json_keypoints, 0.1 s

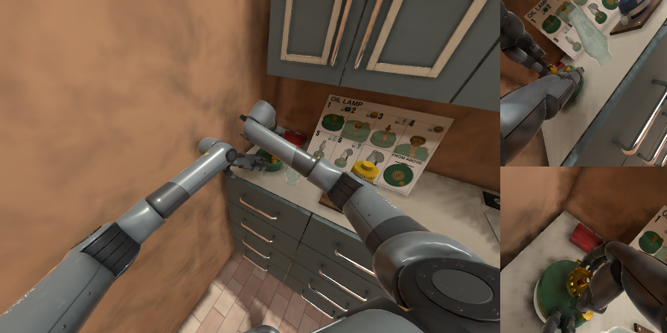R 705 -299 93, 1 0 -100, 55 -83 1, 56, tips 16 10 124, 27 83 125, 6 82 125, -14 43 56. L 620 -168 25, 4 -12 -99, -27 95 -13, 29, tips 58 -103 74, 34 -145 95, 6 -153 101, -22 -144 97. Base. Head -17 41. Camera 128 -23 529, 72 -22 -66, -30 -96 0
{"right": {"points": [703.6, -298.9, 212.7, 683.6, -267.8, 92.4, 725.5, -330.9, 92.9], "thumb": [16.0, 10.0, 123.6], "index": [26.8, 82.6, 124.7], "middle": [5.6, 82.0, 124.8], "ring": [-13.6, 42.7, 56.2]}, "left": {"points": [614.1, -153.8, 144.0, 612.9, -144.7, 21.9, 626.1, -191.5, 28.1], "thumb": [57.8, -103.2, 74.3], "index": [33.6, -144.6, 94.5], "middle": [5.6, -152.9, 101.3], "ring": [-21.9, -144.4, 97.1]}, "base": [0.0, 0.0, 0.000], "head": [-0.300, 0.722]}

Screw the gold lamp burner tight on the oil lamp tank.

{"right": {"points": [705.5, -300.9, 210.6, 667.5, -278.6, 90.5, 743.8, -323.0, 90.6], "thumb": [15.6, 4.8, 123.6], "index": [27.2, 87.4, 124.7], "middle": [5.6, 87.9, 124.8], "ring": [-13.5, 41.6, 61.3]}, "left": {"points": [617.1, -158.2, 130.3, 613.7, -147.7, 9.6, 622.9, -180.4, 11.2], "thumb": [58.0, -103.6, 74.5], "index": [33.4, -144.1, 95.5], "middle": [5.6, -129.5, 120.7], "ring": [-21.7, -143.9, 97.7]}}
